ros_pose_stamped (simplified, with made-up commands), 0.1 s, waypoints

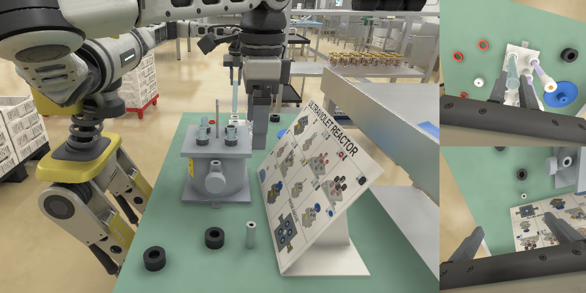R 420 -309 331, 0 0 -100, 0 100 0, 110. L 407 507 198, 0 0 -100, 100 0 0, 22. Base. Camera 370 -763 523, -2 89 -45, 100 3 1
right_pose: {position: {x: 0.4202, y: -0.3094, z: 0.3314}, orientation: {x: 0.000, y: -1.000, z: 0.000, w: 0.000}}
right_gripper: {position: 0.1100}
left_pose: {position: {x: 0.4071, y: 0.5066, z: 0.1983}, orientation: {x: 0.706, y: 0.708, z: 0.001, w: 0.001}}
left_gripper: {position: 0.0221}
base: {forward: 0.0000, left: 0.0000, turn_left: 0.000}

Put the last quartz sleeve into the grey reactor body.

right_pose: {position: {x: 0.4203, y: -0.3093, z: 0.3314}, orientation: {x: 0.000, y: -1.000, z: 0.000, w: 0.000}}
left_pose: {position: {x: 0.4072, y: 0.5064, z: 0.1983}, orientation: {x: 0.706, y: 0.708, z: 0.001, w: 0.001}}
left_gripper: {position: 0.0000}
base: {forward: -0.0002, left: 0.0000, turn_left: 0.000}
